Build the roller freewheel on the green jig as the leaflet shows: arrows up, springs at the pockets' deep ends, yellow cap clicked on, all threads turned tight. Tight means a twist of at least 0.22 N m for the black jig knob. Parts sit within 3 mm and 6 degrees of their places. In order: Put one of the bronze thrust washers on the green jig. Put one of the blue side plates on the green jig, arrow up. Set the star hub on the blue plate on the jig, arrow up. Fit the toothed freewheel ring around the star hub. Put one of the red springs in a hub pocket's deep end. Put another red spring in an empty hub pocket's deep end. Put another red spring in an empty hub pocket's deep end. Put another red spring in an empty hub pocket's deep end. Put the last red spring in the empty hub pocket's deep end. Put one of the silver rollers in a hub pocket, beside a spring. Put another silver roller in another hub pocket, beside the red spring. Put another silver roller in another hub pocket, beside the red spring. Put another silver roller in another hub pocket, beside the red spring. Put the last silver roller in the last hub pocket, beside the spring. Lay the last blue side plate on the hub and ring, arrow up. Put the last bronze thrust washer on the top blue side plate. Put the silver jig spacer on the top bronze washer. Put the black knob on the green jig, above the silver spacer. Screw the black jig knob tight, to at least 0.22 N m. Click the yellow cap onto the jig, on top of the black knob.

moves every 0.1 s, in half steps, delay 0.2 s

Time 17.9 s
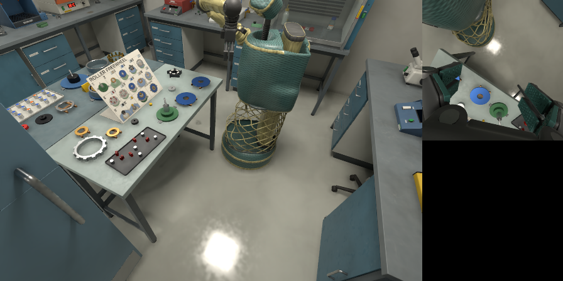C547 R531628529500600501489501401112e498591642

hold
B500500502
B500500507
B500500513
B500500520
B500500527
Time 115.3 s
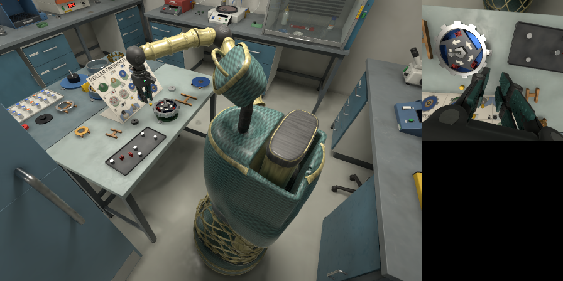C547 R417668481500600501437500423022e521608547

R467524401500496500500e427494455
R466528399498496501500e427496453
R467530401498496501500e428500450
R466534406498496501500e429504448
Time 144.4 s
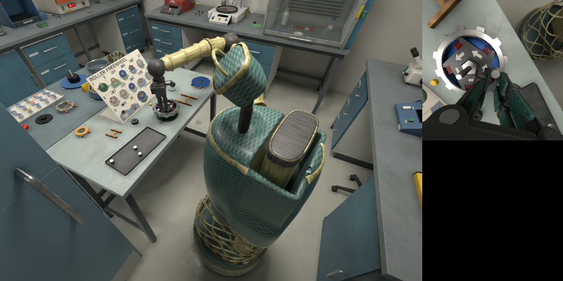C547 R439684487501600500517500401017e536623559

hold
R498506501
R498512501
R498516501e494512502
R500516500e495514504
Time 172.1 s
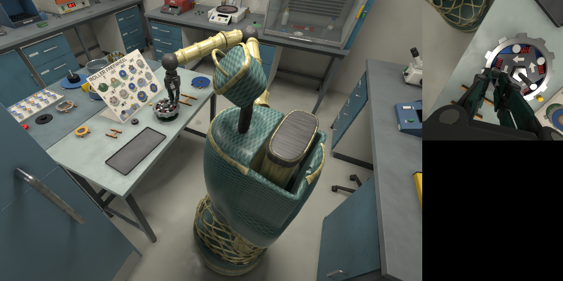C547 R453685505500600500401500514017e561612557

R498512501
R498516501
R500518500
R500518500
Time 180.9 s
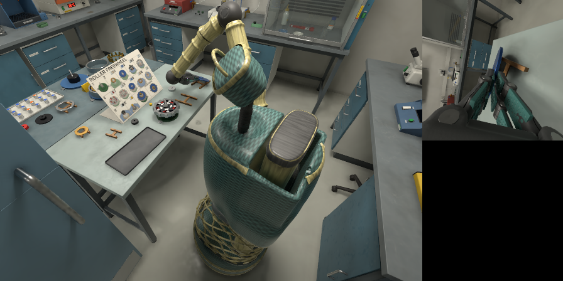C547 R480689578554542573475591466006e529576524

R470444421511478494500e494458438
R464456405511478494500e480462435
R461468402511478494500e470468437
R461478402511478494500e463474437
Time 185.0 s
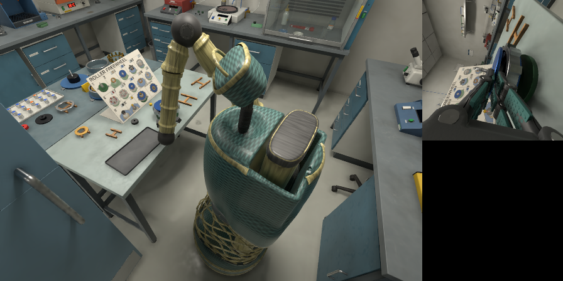C547 R442689482484510598502599490006e482571458

R504492488491500499500
R505496479493500498500e510494509
R503496475495500498500e507496506
R503492475495500498500e510494505
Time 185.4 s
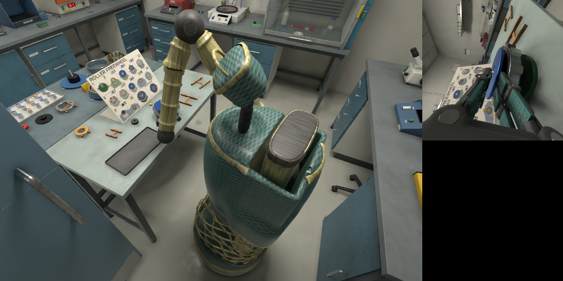C547 R442688481484515598502599485016e486569460

R505482473489500500500
R506472470485500499500
R504464477484500497500
R501466485489502498500
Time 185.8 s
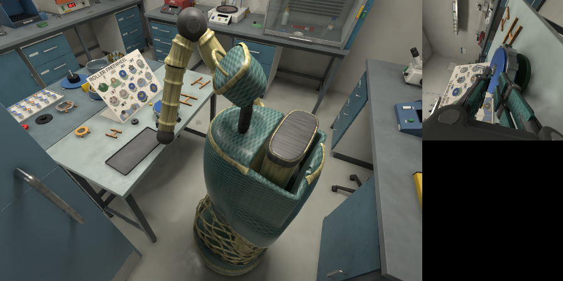C547 R443686475485521597503598480016e489567462

R488476492489504498500e524490525
R472484494489506498500e509502531
R445492497484512497500e496512534
R423496495478516498540e482522537
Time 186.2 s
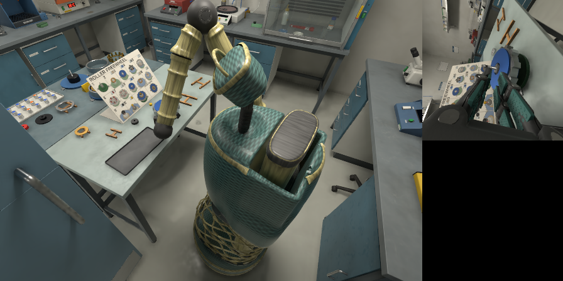C547 R443679471486531594504595470016e498562467

R405498491471516498540e472530540
R396500490470516499540e464538539
R394500491470518501540e456544536
R392502492471518502531e453548533
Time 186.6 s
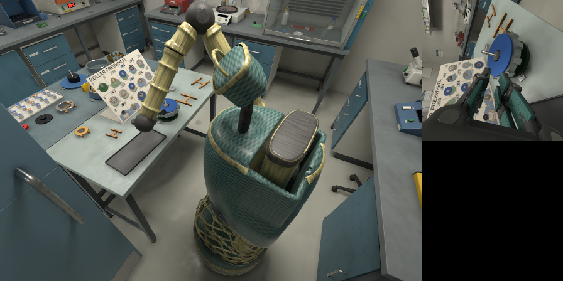C547 R427678470497546589502589454028e494567475

R391504490469518503500e450552527
R391504490470518505500e448556522
R391504490471518507500e447558518
R391506490471516507500e445562514
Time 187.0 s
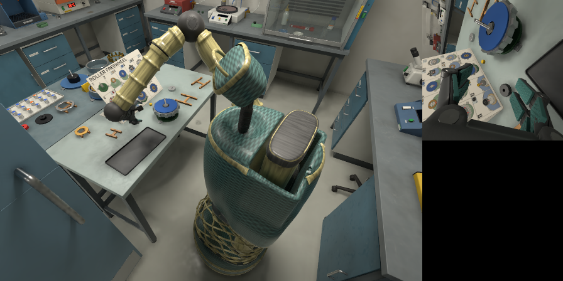C547 R404679468509565576493576435083e484577482

R391506490471516509500e445564508
R391506490471518509500e445568502
R391508490472518511500e444570498
R391512488472518511500e443574491
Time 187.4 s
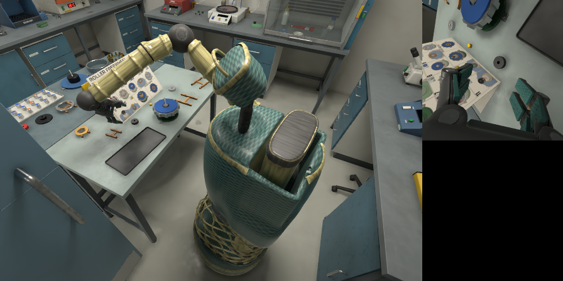C547 R380680465515580557480559422083e472591484

R391514488471518513500e443578485
R391518488471518515500e445582480
R391520490472518517500e446584476
R395524488472520517500e447588467
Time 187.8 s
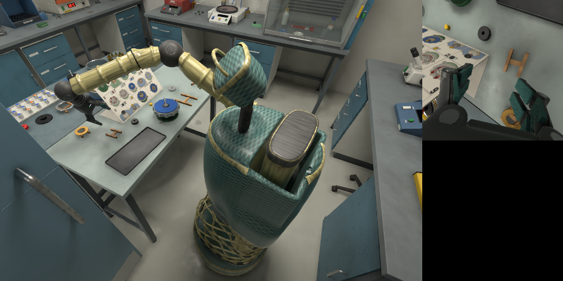C547 R356682463516592536465539415083e459607482

R402532490474520516500
R413538490477518517500
R433540491480514516500
R454540492486512514500
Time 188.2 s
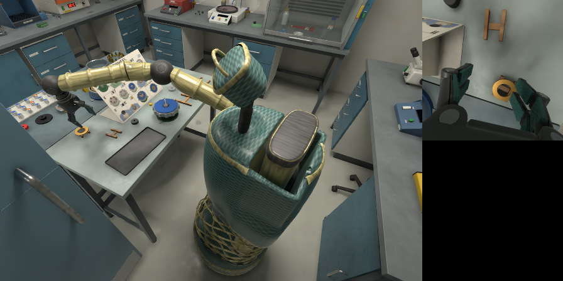C547 R334687461510599514449517416083e447627475

R473536495491508510500
R488526496494504507500
R497514497
hold
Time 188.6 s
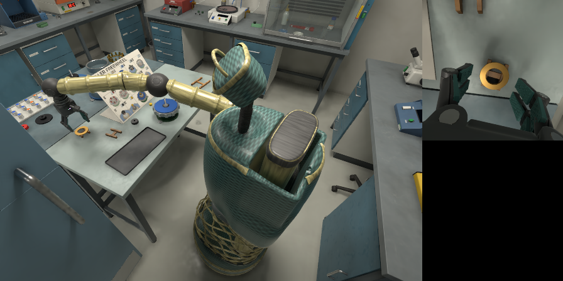C547 R323695460502600501441502419083e442639470

hold
hold
hold
hold
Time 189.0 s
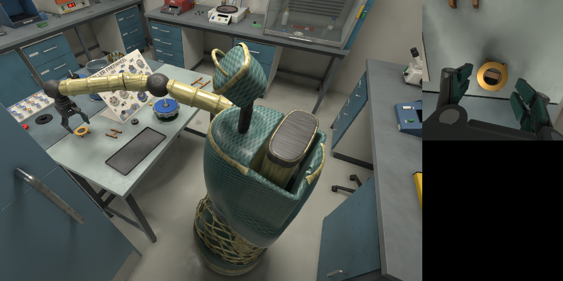C547 R322697459500600500440500420083e443639471

hold
R501498502
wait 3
R502510499500498500500
R502522499500496500500
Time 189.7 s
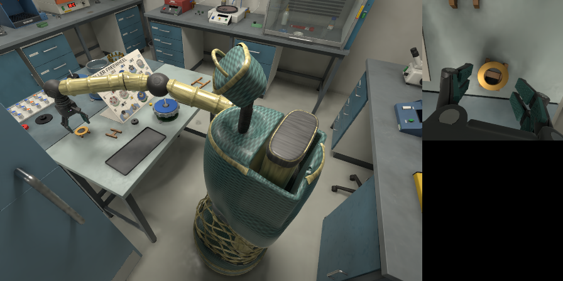C547 R323697460500600500440500420083e443639472

R502530499500496500500
R501530497500496500500
R501526497
R502520499
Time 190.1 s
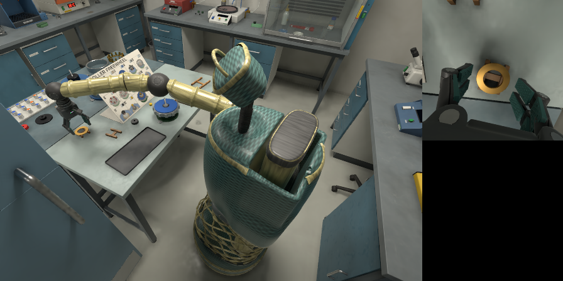C547 R323701459500600500442500419083e443640473

hold
R500502500
hold
R500500500500500500476
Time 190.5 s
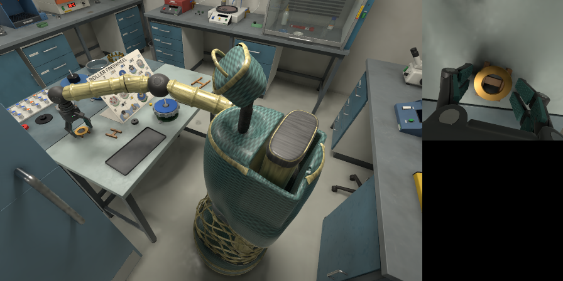C547 R323705459500600500443500418083e443641474

Re500506506
hold
hold
hold
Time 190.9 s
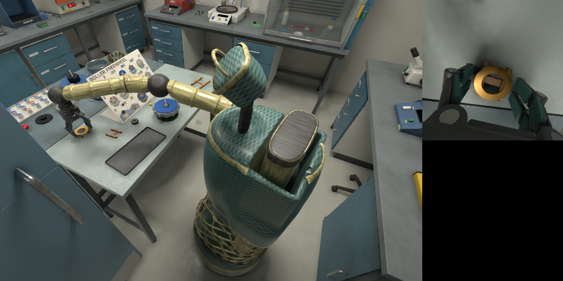C547 R323705459500600500443500418070e443642474

hold
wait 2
R499480498
R502456499
R509426501500502500500
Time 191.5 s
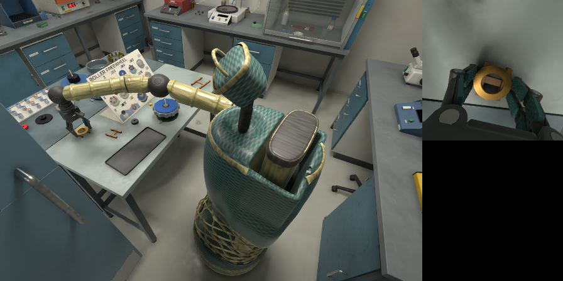C547 R323704459500600500443500418070e443641474

R517406504500506500500
R530398510500508500500e528436524
R544402515500508500500e536430544
R560412522500508500500
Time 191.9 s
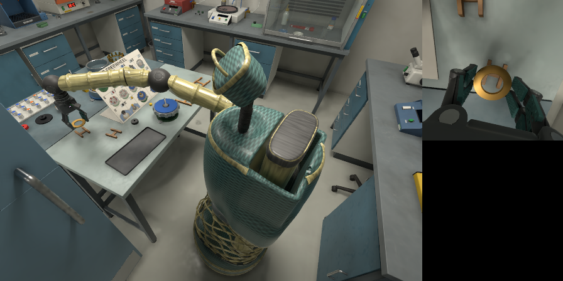C547 R325688460500600500440500420070e444634474

R572422526497508499500
R583434528497508499500
R589446533499510498500e577432580
R596460534499510498500
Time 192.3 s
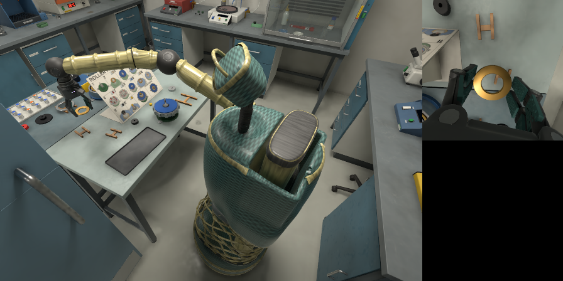C547 R339670465499600500436500423070e456617486

R599470535499508498500
R601478536499508498500e588452574
R604484538499508498500e590460573
R604490538499508498500e589466567
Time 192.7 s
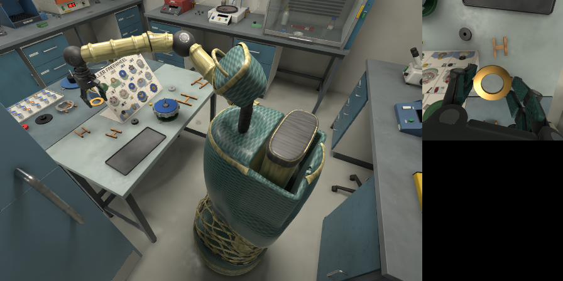C547 R362662473499600501430500428070e478599507

R601494536499508498500e590470562
R603498536499508498500e590474558
R604502538499508498500e591480555
R604504538499508498500e593484553
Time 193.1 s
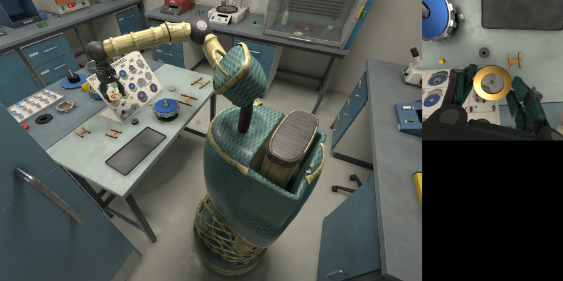C547 R384660481499600500426500433070e499592521

R601504536499510498500e593488548
R601506536499510498500e594492546
R601508536499508498500e594498544
R602512538499508498500e595502543
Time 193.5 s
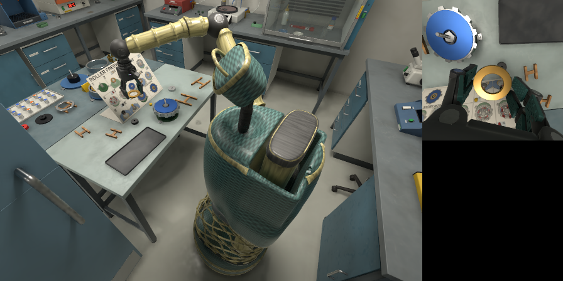C547 R404661488499600500422499437070e514590530

R601518536499508498500e597506540
R601526535499508498500e593512537
R592534534499508498500e586518534
R567546526499508498500e558522529
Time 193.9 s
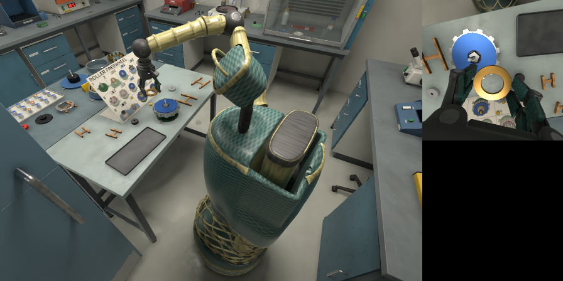C547 R426664496499600500418499442070e535590539

R540558515501506497500e527522522
R515568505e502520516
R504570500e490520512
R502554499e489516511
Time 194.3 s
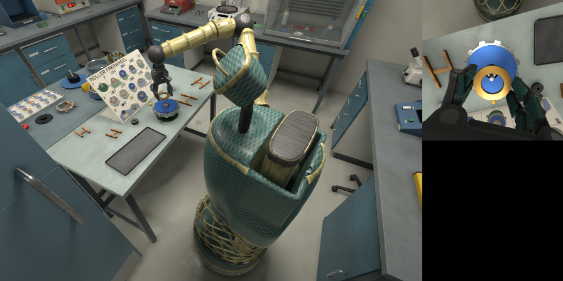C547 R439675501500600500416500446070e549594545

R500536500
R500516500
R499504498
hold
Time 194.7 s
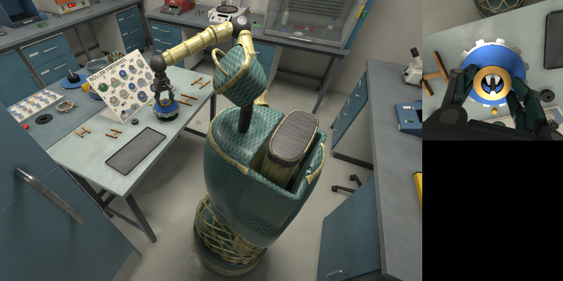C547 R439686501500600500416500446070e546598547

hold
R502506499
R501514497
R501516497
R499512498
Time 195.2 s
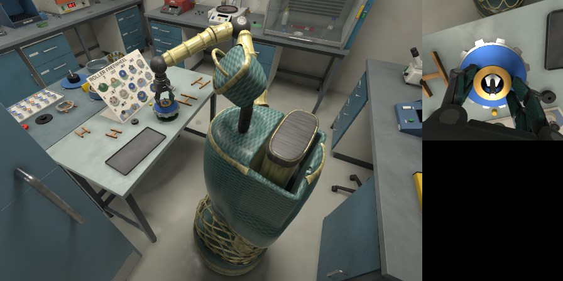C547 R439687501500600500416500446070e546598547

R500506500
hold
hold
R499498498
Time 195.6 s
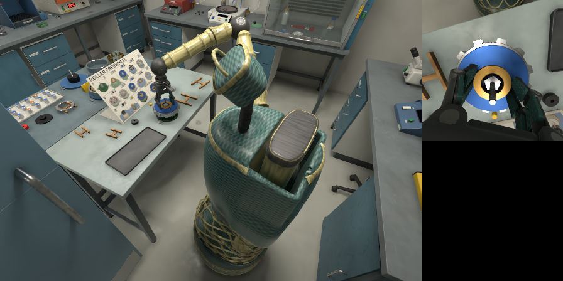C547 R439689501500600500416500446070e545598548

hold
hold
R500500500500500500510
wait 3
R499488498
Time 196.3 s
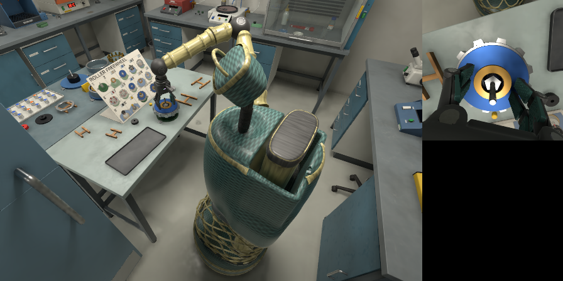C547 R439689501500600500416500446080e545598548

R499470498e510496498
R501450508500504500500e518492497
R501434530500508500500e528488496
R500434556500512500486e534492500
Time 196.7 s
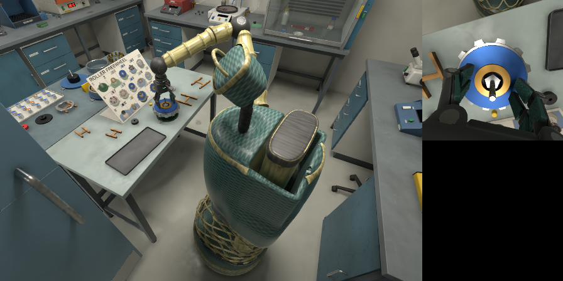C547 R439685501500600500416500446080e547597547

R500450579500514500500e535504508
R500470596500514500500e532512511
R498484603500514500500e526516514
R498494603500514500500e520518514
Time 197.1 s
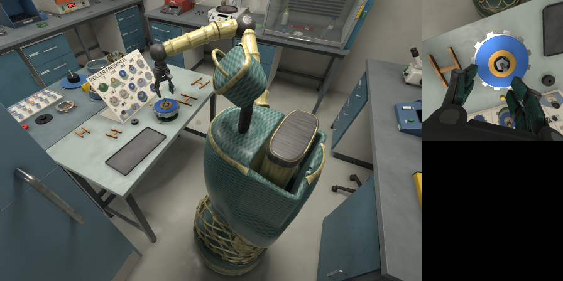C547 R439673512500600500412500453065e553597548

R499500605502514499500e516520515
R498506603502514499500e510522515
R497512604502514499500e508524514
R498522601502512499500e503524514
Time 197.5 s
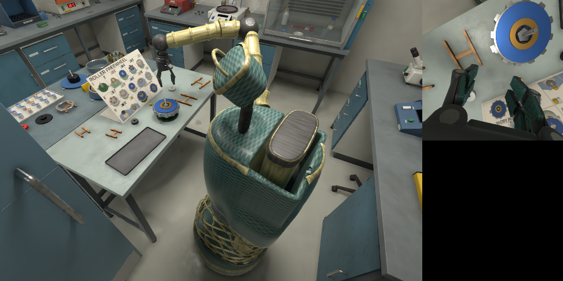C547 R439671534500600499407500463066e558601551

R498532597502514499500e499526515
R498546591503514501500
R498564580503514501500
R499570558500512500500
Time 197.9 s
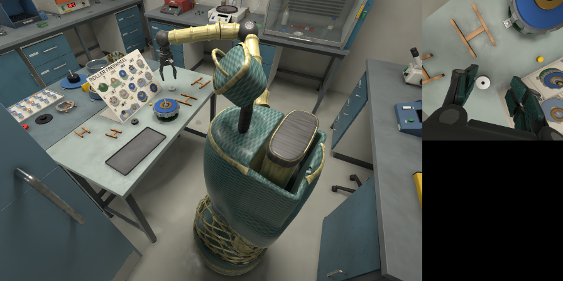C547 R439676557500600499404500473066e559606554

R499570537500510500500e493530515
R498560518503506501500e494526513
R498544505503504501500e497516508
R499524498
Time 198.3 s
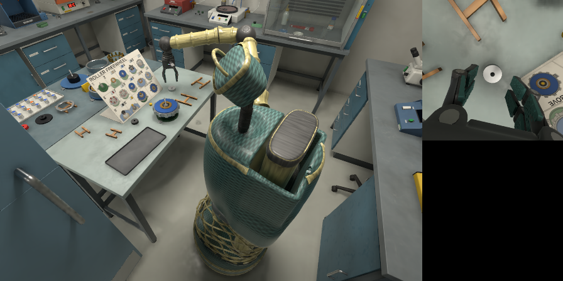C547 R439692571500600499402500482066e557614558

hold
hold
hold
hold
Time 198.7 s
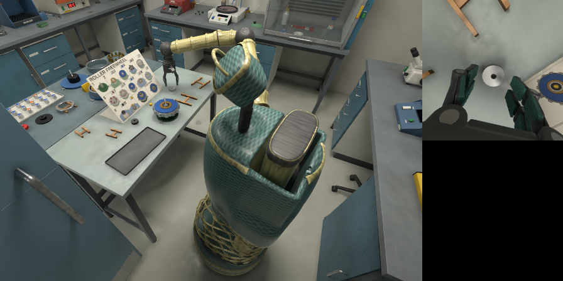C547 R439696571500600500401500483066e557615559

hold
hold
R499500498
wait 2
R499498498
hold
R499500498
R499512498
R499526496
R499534496
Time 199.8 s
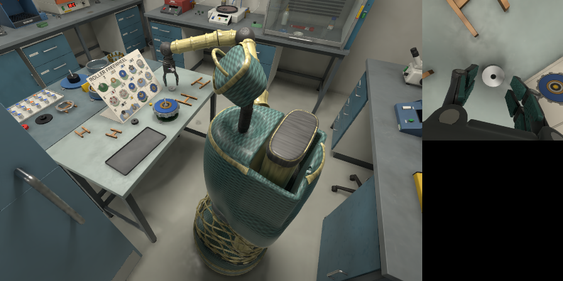C547 R438696571500600500401500483066e556615559

R499532496
R499526498e498514505
R499520498
R500512500
